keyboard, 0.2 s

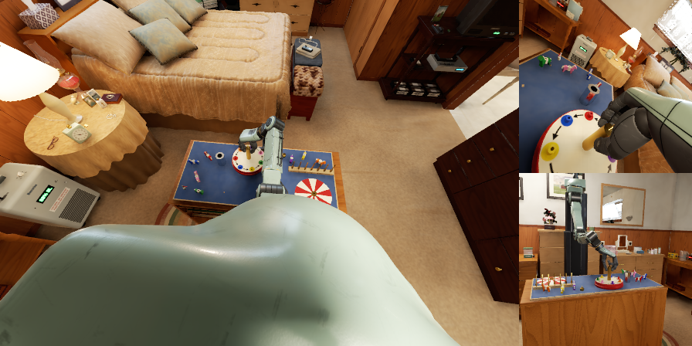R -62 802 592, -5 100 3, -93 -6 36, 21, tips 21 34 150, 31 74 150, 9 75 150, -13 48 80. Base. Head 21 62. Camera 1696, 0 88 48, 100 0 0

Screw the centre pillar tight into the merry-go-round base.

> r1 s1 q14 x2 index 0 -3 0 middle 0 3 0
